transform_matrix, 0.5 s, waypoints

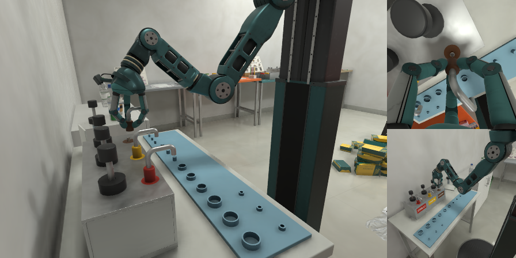R 567 -56 191, 9 -8 -99, -90 -44 -4, 18, tips 0 -16 152, 16 9 152, -15 9 151. Base. Camera 661 612 376, -40 -86 -31, -90 43 -4
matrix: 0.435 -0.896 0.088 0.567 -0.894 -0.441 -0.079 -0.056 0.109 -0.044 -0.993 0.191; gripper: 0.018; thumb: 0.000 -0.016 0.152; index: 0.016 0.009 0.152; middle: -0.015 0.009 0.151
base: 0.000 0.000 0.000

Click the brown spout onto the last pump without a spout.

matrix: 0.391 -0.870 0.301 0.565 -0.898 -0.432 -0.080 -0.062 0.200 -0.239 -0.950 0.172; gripper: 0.003; thumb: 0.000 -0.006 0.147; index: 0.004 0.001 0.145; middle: -0.005 0.003 0.145
